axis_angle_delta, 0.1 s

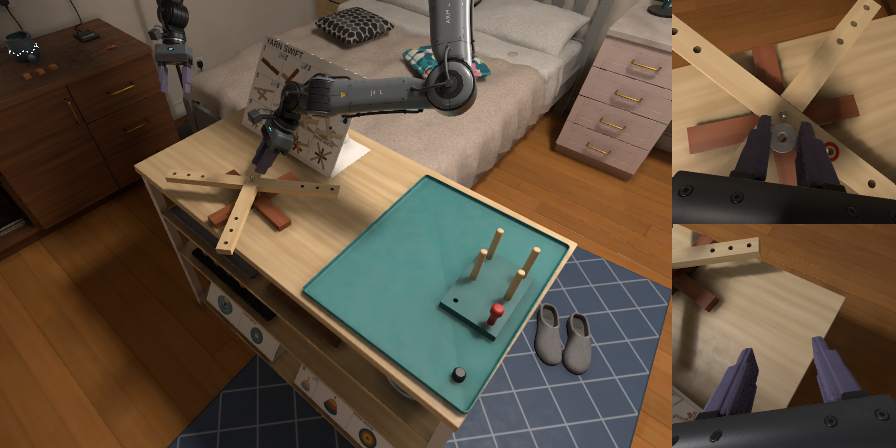R 386 -362 185, 49 37 -79, 60 -80 0, 56. L 421 32 124, 49 -29 -82, -50 -87 0, 28. Base. Camera 948 739 825, -52 -44 -74, -64 76 0

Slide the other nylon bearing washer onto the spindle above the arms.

right position: 0.0 0.0 0.0
left position: 0.8 -0.5 -0.1; gripper: 0.0
base: 0.0 0.0 0.0
